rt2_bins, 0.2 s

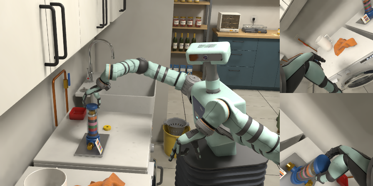R 636 -125 226, -1 0 -100, 96 -28 -1, 51, tips 12 7 105, 20 72 106, 5 70 105. L 337 448 268, 0 0 -100, -100 0 0, 61, tips 13 10 103, 13 -89 104, 5 -37 63. Base. Camera 642 1286 832, -16 -92 -36, -99 16 2

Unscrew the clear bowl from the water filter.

0 128 128 128 127 128 210 140 128 129 127 128 127 128 128 127 127 128 128 128 128 128 128 63 128 128 128 128 128 128 128 128 128 128 128 128
